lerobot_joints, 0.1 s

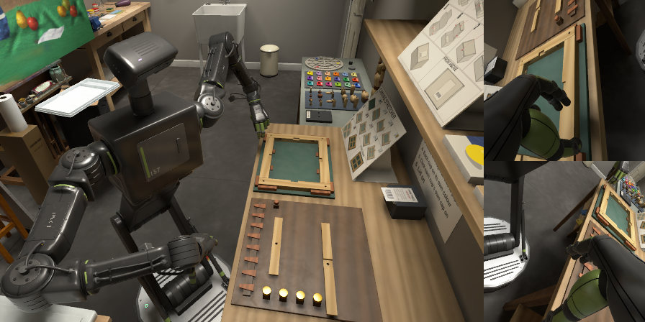R joints 82 44 -90 109 118 -72 -71, 349 -101 153, 0 1 -100, -62 78 1, 96, tips 15 -12 123, 21 106 124, 4 106 125, -13 107 122, -28 104 102. L joints 49 135 -131 90 12 57 26, -49 578 101, 5 10 -99, -88 47 0, 49, tips 15 -15 125, 23 -78 126, 6 -79 126, -10 -40 66, -21 -39 60. Torso joints 443. Base. Camera 827 -367 926, -57 54 -61, 70 71 -3
{"right_j1.pos": 82.1, "right_j2.pos": 44.5, "right_j3.pos": -89.7, "right_j4.pos": 108.9, "right_j5.pos": 117.8, "right_j6.pos": -71.9, "right_j7.pos": -70.9, "right_grip.pos": 100, "right_thumb_x.pos": 15.0, "right_thumb_y.pos": -12.1, "right_thumb_z.pos": 123.1, "right_index_x.pos": 21.1, "right_index_y.pos": 105.7, "right_index_z.pos": 124.2, "right_middle_x.pos": 4.0, "right_middle_y.pos": 106.3, "right_middle_z.pos": 125.3, "right_ring_x.pos": -12.5, "right_ring_y.pos": 106.7, "right_ring_z.pos": 121.6, "right_little_x.pos": -28.1, "right_little_y.pos": 104.4, "right_little_z.pos": 102.2, "left_j1.pos": 49.2, "left_j2.pos": 135.3, "left_j3.pos": -130.7, "left_j4.pos": 90.0, "left_j5.pos": 11.9, "left_j6.pos": 57.3, "left_j7.pos": 26.1, "left_grip.pos": 51, "left_thumb_x.pos": 14.9, "left_thumb_y.pos": -14.8, "left_thumb_z.pos": 124.5, "left_index_x.pos": 23.4, "left_index_y.pos": -78.0, "left_index_z.pos": 125.6, "left_middle_x.pos": 6.3, "left_middle_y.pos": -78.9, "left_middle_z.pos": 125.5, "left_ring_x.pos": -9.8, "left_ring_y.pos": -40.0, "left_ring_z.pos": 65.8, "left_little_x.pos": -21.5, "left_little_y.pos": -39.4, "left_little_z.pos": 59.7, "t1.pos": 443.0, "forward.pos": 0.0, "left.pos": 0.0, "turn_left.pos": 0.0}

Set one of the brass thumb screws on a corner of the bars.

{"right_j1.pos": 82.2, "right_j2.pos": 44.6, "right_j3.pos": -89.7, "right_j4.pos": 109.4, "right_j5.pos": 117.6, "right_j6.pos": -71.7, "right_j7.pos": -70.4, "right_grip.pos": 100, "right_thumb_x.pos": 14.9, "right_thumb_y.pos": -12.0, "right_thumb_z.pos": 123.1, "right_index_x.pos": 21.1, "right_index_y.pos": 105.6, "right_index_z.pos": 124.3, "right_middle_x.pos": 3.9, "right_middle_y.pos": 106.3, "right_middle_z.pos": 125.3, "right_ring_x.pos": -12.6, "right_ring_y.pos": 106.7, "right_ring_z.pos": 121.6, "right_little_x.pos": -28.2, "right_little_y.pos": 104.3, "right_little_z.pos": 102.2, "left_j1.pos": 49.4, "left_j2.pos": 135.2, "left_j3.pos": -131.0, "left_j4.pos": 89.5, "left_j5.pos": 11.9, "left_j6.pos": 57.7, "left_j7.pos": 26.0, "left_grip.pos": 50, "left_thumb_x.pos": 15.1, "left_thumb_y.pos": -14.6, "left_thumb_z.pos": 124.5, "left_index_x.pos": 23.4, "left_index_y.pos": -77.8, "left_index_z.pos": 125.6, "left_middle_x.pos": 6.3, "left_middle_y.pos": -78.7, "left_middle_z.pos": 125.5, "left_ring_x.pos": -9.8, "left_ring_y.pos": -40.2, "left_ring_z.pos": 65.4, "left_little_x.pos": -21.1, "left_little_y.pos": -39.4, "left_little_z.pos": 59.3, "t1.pos": 442.9, "forward.pos": 1.3, "left.pos": -1.4, "turn_left.pos": 0.2}
